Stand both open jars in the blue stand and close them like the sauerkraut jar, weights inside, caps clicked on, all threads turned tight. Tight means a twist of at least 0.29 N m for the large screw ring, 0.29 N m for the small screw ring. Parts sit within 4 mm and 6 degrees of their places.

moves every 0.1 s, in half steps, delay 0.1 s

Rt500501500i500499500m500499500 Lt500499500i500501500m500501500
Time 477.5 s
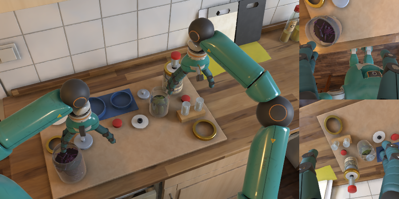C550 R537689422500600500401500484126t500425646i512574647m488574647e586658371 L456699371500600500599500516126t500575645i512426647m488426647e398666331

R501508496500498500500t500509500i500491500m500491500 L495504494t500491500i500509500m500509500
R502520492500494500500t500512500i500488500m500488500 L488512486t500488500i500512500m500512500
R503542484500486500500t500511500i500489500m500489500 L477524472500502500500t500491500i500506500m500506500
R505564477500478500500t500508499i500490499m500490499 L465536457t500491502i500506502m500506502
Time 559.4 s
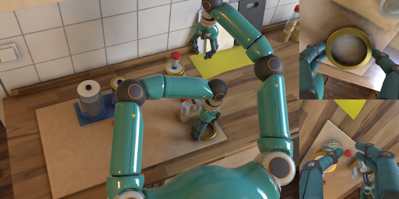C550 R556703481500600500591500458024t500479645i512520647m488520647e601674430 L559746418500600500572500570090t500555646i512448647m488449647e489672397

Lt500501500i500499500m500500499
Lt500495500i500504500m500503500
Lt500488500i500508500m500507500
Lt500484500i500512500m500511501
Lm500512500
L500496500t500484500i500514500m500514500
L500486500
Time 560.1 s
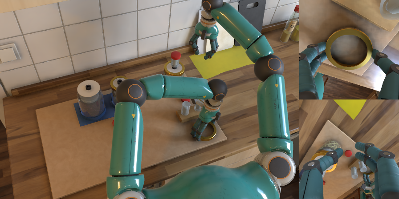C550 R556703481500600500591500458024t500479645i512520647m488520647e601674430 L559746418500600500572500570087t500553645i512449647m488449646e489672397

L498470499500494500500i500513500m500513500
L492448499500474500500
L484430499500452500500e481468479
L463420499500436500500e460474481
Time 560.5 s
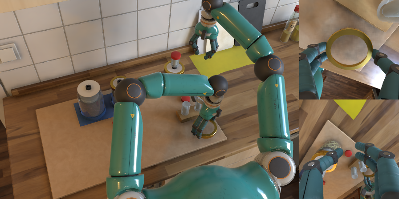C550 R556703481500600500591500458024t500479645i512520646m488520647e601674430 L558738418500600500562500579087t500553645i512450647m488450646e486667394

L440416498500424500500e438484484
L421422498500418500500e424488482
L410434499500418500500e421482471
L404444499498418499500e422486469
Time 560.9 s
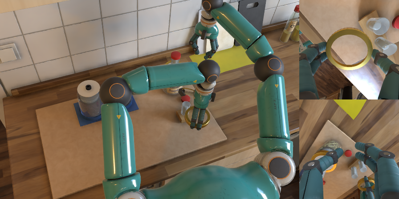C550 R556703481500600500591500458024t500479645i512520647m488520647e601674430 L544721417500600500509499600087t500553645i512450647m488450646e471663389

L399450501497418501500e421492466
L398460505499420502500
L395464506499418502500
L394468510500418500500
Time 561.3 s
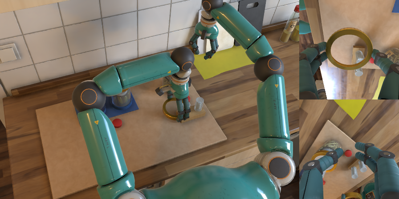C550 R556703481500600500591500458024t500479645i512520647m488520647e601674430 L518709418500600500443500582087t500553645i512450647m488450646e454661380

L393472514500418500500
L393478518499420502500e445510463
L392480522499418502500e451514470
L395486527499418502500e459510470
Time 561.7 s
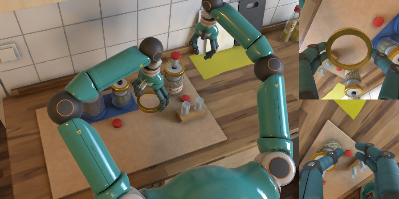C550 R556703481500600500591500458024t500479645i512520646m488520647e601674430 L498705421501600500409500541087t500553645i512450647m488450646e441662372

L394490529500418500500e467506471
L395494534500420500500
L395496538499420502500
L399500541499420502500
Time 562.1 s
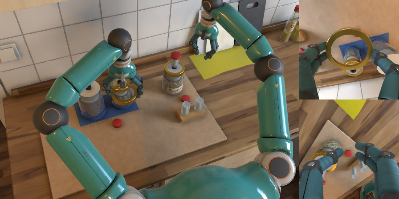C550 R556703481500600500591500458024t500479645i512520647m488520647e601674430 L474703428501600500402501480087t500553645i512450647m488450646e435664367

L401504542499420502500
L403510542500422500500
L411514541500430500500
L433512531499446502500e508502509
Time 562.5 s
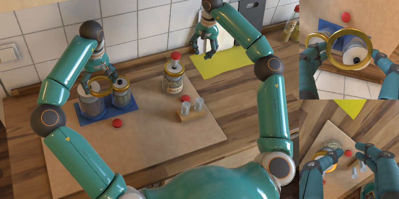C550 R556703481500600500591500458024t500479645i512520647m488520647e601674430 L453704437501600500430500428087t500553645i512450647m488450646e434667368

L460508519501466503500e509494505
L482502509501484503500
hold
hold
